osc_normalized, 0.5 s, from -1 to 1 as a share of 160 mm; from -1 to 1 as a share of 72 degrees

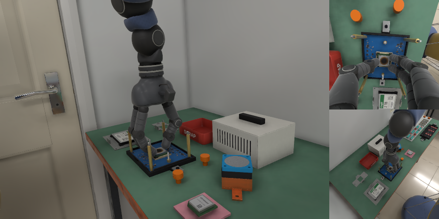R 545 81 38, 0 0 -100, -99 -12 0, 23, tips 0 -23 176, 15 23 178, -15 22 178. Camera 363 -451 277, 35 90 -25, 92 -38 -8

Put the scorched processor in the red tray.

[0.000, 0.000, 0.000, 0.000, 0.000, 0.000, 0.87, 0.000, 0.052, -0.001, 0.000, -0.044, -0.001, 0.000, -0.049, -0.001]
